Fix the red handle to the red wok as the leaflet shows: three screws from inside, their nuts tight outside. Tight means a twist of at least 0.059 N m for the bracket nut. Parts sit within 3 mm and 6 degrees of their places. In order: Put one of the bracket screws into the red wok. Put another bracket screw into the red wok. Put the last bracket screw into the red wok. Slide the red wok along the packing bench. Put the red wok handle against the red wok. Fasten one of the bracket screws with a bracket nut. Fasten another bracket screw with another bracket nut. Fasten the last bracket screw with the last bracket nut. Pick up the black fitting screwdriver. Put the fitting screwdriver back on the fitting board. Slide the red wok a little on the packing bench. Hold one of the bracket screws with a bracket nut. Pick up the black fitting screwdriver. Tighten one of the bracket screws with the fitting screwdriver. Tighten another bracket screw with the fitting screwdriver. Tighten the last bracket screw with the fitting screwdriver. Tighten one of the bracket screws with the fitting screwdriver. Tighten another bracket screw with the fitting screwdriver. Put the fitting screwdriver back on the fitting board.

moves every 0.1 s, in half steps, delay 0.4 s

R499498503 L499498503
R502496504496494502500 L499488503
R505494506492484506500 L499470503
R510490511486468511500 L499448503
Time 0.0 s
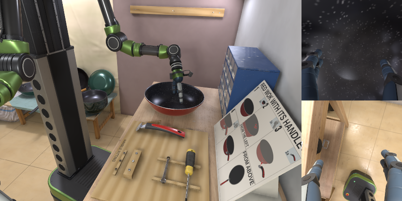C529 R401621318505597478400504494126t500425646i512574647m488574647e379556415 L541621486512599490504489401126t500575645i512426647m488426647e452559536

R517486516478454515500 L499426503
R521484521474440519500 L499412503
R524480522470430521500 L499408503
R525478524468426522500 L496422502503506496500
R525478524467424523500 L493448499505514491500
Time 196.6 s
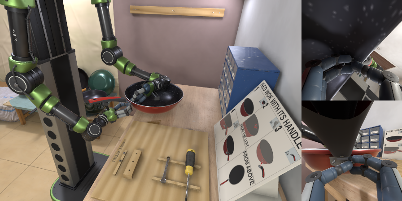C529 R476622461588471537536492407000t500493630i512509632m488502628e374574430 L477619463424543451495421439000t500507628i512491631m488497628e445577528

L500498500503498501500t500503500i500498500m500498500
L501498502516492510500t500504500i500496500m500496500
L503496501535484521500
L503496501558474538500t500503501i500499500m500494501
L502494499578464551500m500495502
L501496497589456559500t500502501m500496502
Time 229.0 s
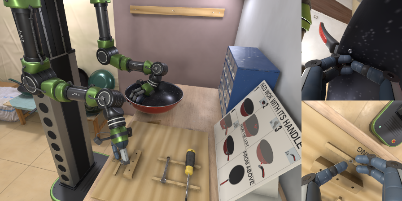C529 R474633378503600495458506590016t500483630i512516631m488516630e386576433 L477623466429544445518587546000t500507627i512491630m488497628e438577530

R498498501
Rt500503501i500496501m500496501
Rt500503502m500496501
Rt500503502i500496501m500496501
Ri500498500m500498500
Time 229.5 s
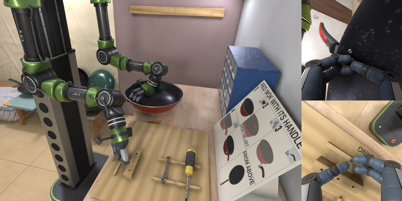C529 R474633378503600495458506590006t500488628i512511630m488511630e387576433 L477623466429544445518587546000t500507627i512491630m488497628e438577530

Rt500501499i500498499m500499499
Rt500502497i500497498m500499499
R498498501m500499499
R498494501t500504498i500496498m500498499
R498490501
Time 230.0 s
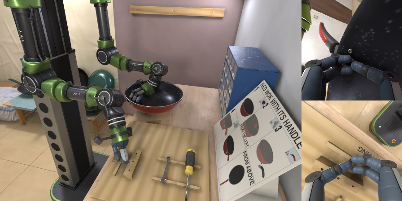C529 R474632378503600495458506590000t500492630i512508631m488506631e387576433 L477623466429544445518587546000t500507627i512491630m488497628e438577530

R498486501
R498482501
R498480501
hold
hold
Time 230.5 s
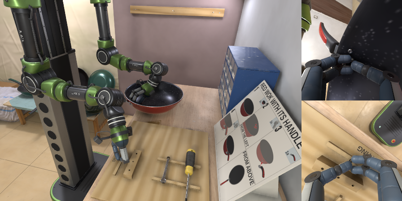C529 R474632378503600495458506590000t500492629i512508631m488504629e386576433 L477623466429544445518587546000t500507627i512491630m488497628e438577530

hold
hold
R498482501
R498466501
R498454501
R497452504
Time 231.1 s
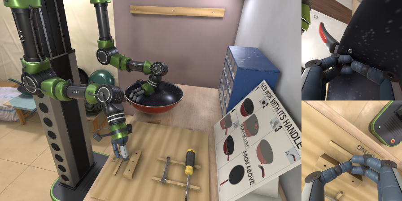C529 R474629378503600495458506590000t500492629i512508631m488504629e386576433 L477623466429544445518587546000t500507627i512491630m488497628e438577530

R494460514506502499500
R489470532513506500500
R482472555522508500500
R476472578530510499500
R471470596538512500500
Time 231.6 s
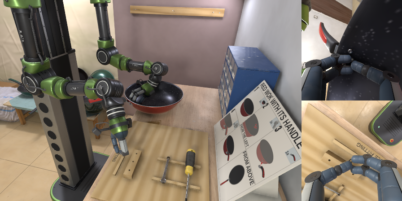C529 R474623378503600495458506590000t500492629i512508631m488504629e387576433 L477623466429544445518587546000t500507627i512491630m488497628e438577530

R465474608545514501500
R464482615548514503500
R466490618554514505500
R466502618555514509500
R470512617558514510500
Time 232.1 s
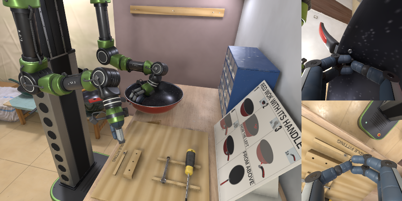C529 R470617392504599513464490593000t500492629i512508631m488504629e384576434 L477623466429544445518587546000t500507627i512491630m488497628e438577530

R473524611559516512500
R475534605560518513500
R477540595559520516500
R481544589557522517500
R482546582555524518500i500495497
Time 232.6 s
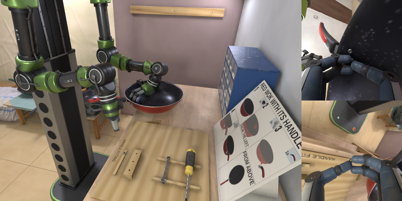C529 R464616416503588547474455586000t500492629i512508631m488504629e379575435 L477623466429544445518587546000t500507627i512491630m488497628e438577530

R485548578553524519500
R484546572552526521500
R486544567551528522500
R486542562550528525500
R487540560548530526500
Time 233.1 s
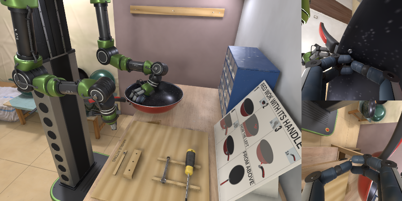C529 R460624436503564577492423564000t500492629i512508631m488504629e377574436 L477623466429544445518587546000t500507627i512491630m488497628e438577530

R487536555546530527500
R489530550542528527500
R491520536529520519500
R493510519516512510500
hold
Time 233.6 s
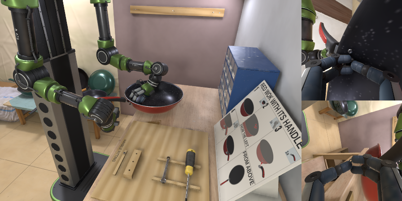C529 R458632450512534593516407532000t500492629i512508631m488504629e377574437 L477623466429544445518587546000t500507627i512491630m488497628e438577530

hold
hold
R495508513513508509500
R493514528527518520500
R491518536538524528500
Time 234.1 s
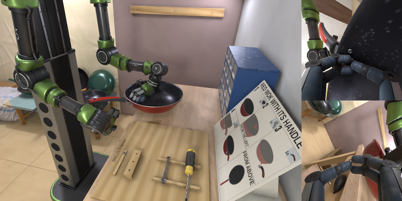C529 R457635455520520596528405514000t500492629i512508631m488504629e377575437 L477623466429544445518587546000t500507627i512491630m488497628e438577530

R491518537542528531500
R490516534542528533500
R491512531543528535500
R492510529543526535500
R494508525543524535500
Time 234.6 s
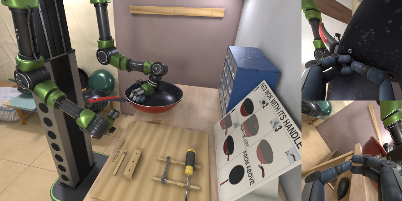C529 R456637459528509596539408497000t500492629i512508631m488504629e378575437 L477623466429544445518587546000t500507627i512491630m488497628e438577530

R494504520543524535500
R497502517544522536500
R498498514544522536500
R501496511544520536500
R503494505544518536500
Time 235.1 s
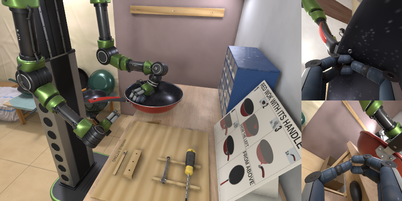C529 R455639465545489588555426462000t500492629i512508631m488504629e380575436 L477623466429544445518587546000t500507627i512491630m488497628e438577530

R505490502546516536500
R510488497548516535500
R515484495549514532500
R520480490549512532500
R524476486551512531500
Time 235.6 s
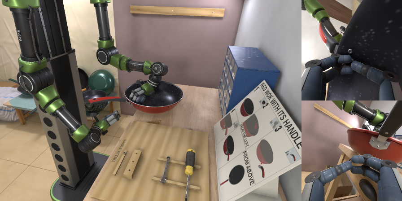C529 R456638467561478576563454437000t500492629i512508631m488504629e382576434 L477623466429544445518587546000t500507627i512491630m488497628e438577530

R532472483549510528500
R534472484547508524500
R535472485540506518500
R532476489531504514500
R527480496520502508500t500503499i500494497
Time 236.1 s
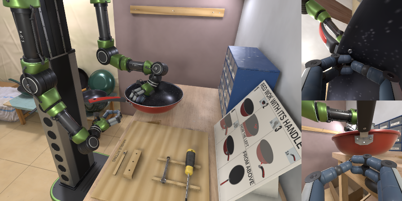C529 R461634465575470559561498421000t500492629i512508631m488504629e387576431 L477623466429544445518587546000t500507627i512491630m488497628e438577530

R522484505
R520488510504500500500
R519488511
R512492507
hold
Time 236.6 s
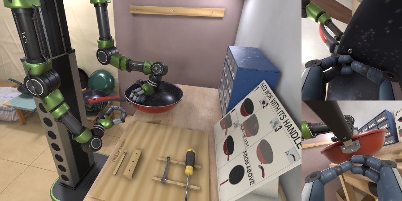C529 R468629463580467549558523422000t500492630i512508631m488504629e391577429 L477623466429544445518587546000t500507627i512491630m488497628e438577530

hold
hold
R502496504
R507492505t500504497i500497498
R510488506500498500500
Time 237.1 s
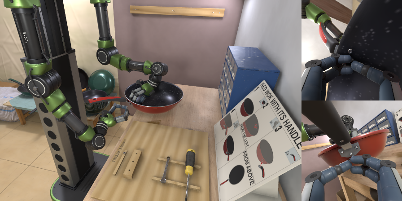C529 R471628464580466549558524422000t500491631i512506630m488504629e392577429 L477623466429544445518587546000t500507627i512491630m488497628e438577530

R510488506
hold
hold
hold
hold
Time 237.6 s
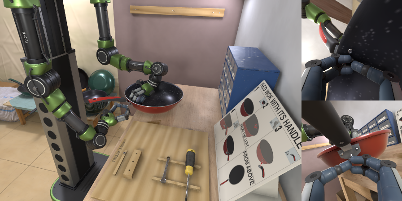C529 R472627465580466549558524422000t500491631i512506630m488504629e392577428 L477623466429544445518587546000t500507627i512491630m488497628e438577530

R501498502t500505497i500497500 Lt500494496i500507497m500501500
R502496504
R504496503
R504496503
hold
hold
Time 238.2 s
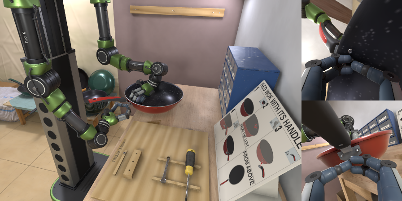C529 R473626465580466549558524422000t500492630i512507630m488504629e392577428 L477623466429544445518587546000t500507627i512491630m488497628e438577530

hold
hold
hold
R499498503
Li500509496
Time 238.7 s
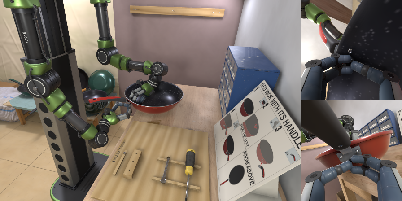C529 R474625466580466549558524422000t500492630i512508632m488504629e392577428 L477623466429544445518587546000t500507627i512491631m488497628e438577530

R502498504
hold
R501498502
hold
Rt500503498i500495496
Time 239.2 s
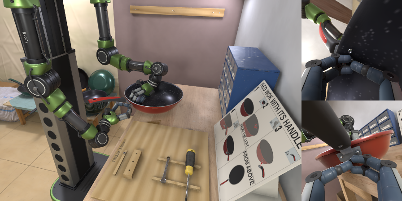C529 R474625466580466549558524422000t500493630i512508632m488504629e392577428 L477623466429544445518587546000t500507627i512490631m488497628e438577530

hold
hold
R499498503 Lt500496499
Lt500496498i500509494
Lt500495498
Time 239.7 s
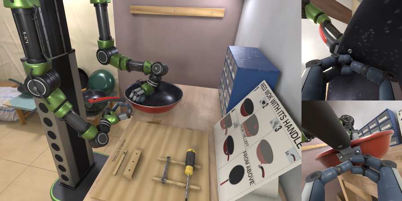C529 R474625466580466549558524422000t500493630i512508632m488504629e392577428 L477623466429544445518587546000t500507627i512490632m488497628e438577530

Li500510494
R500498500
hold
hold
Ri500494497m500499500
